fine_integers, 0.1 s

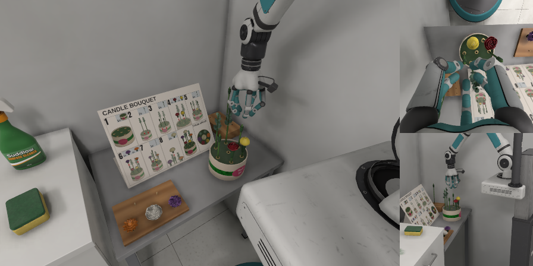R 523 -20 259, -9 1 -100, 67 74 -5, 31, tips 0 -24 146, 23 -7 146, 14 19 146, -14 19 146, -23 -7 147. Camera 20 334 628, 73 -27 -62, -33 -94 2
52273,-2044,25897,-11028,-28464,355,3141,0,-2401,14646,2270,-739,14630,1408,1868,14631,-1404,1911,14628,-2257,-742,14689

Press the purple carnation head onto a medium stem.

49659,1347,27224,-11427,-28381,406,3151,0,-2462,14662,2376,-791,14589,1476,1938,14679,-1401,1926,14625,-2305,-718,14607
